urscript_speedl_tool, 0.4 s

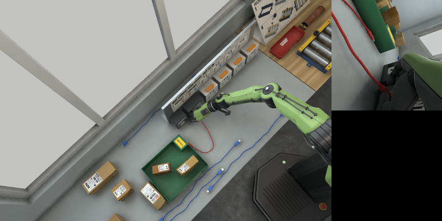R -74 1588 529, -48 83 29, -72 -19 -67, 10, tips 19 28 107, 18 62 107, 7 44 67, -10 41 60. Base. Camera 1621, -14 93 33, 99 15 0

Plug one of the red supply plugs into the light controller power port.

speedl(in_tool([0.014, -0.001, -0.010, 0.06, -0.01, -0.04]), a=5)
rq_move(236)
set_thumb([-0.002, 0.003, -0.002])
set_index([0.000, 0.000, 0.000])
set_middle([-0.002, -0.001, 0.010])
set_ring([0.001, 0.000, 0.012])
set_base([0.000, 0.000, 0.000])
